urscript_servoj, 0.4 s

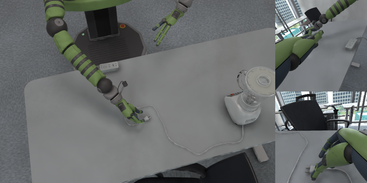R joints 12 91 45 47 -78 9 50, 907 32 787, 15 63 -76, 99 -5 16, 24, tips 16 12 147, 15 68 143, 6 35 80. L joints 15 23 -11 125 -113 -39 57, 508 270 920, -4 -32 -95, -74 64 -18, 31, tips 63 -122 85, 27 -162 112, 4 -174 119. Torso joints 485. Camera 1516 -144 2149, -48 12 -87, 26 97 -1
servoj([0.2177, 1.5893, 0.7844, 0.8157, -1.3600, 0.1505, 0.8652]) # right
rq_move(202) # right
set_thumb([0.016, 0.012, 0.147]) # right
set_index([0.015, 0.068, 0.143]) # right
set_middle([0.006, 0.035, 0.080]) # right
servoj([0.2672, 0.4057, -0.1879, 2.1752, -1.9658, -0.6834, 0.9865]) # left
rq_move(188) # left
set_thumb([0.063, -0.122, 0.085]) # left
set_index([0.027, -0.162, 0.112]) # left
set_middle([0.004, -0.174, 0.119]) # left
set_torso([0.485])

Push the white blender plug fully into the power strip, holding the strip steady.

servoj([0.1994, 1.6992, 0.9147, 0.6921, -1.3076, 0.1980, 0.6659]) # right
rq_move(212) # right
set_thumb([0.015, 0.015, 0.147]) # right
set_index([0.015, 0.067, 0.143]) # right
set_middle([0.007, 0.034, 0.079]) # right
rq_move(187) # left
set_middle([0.004, -0.173, 0.119]) # left
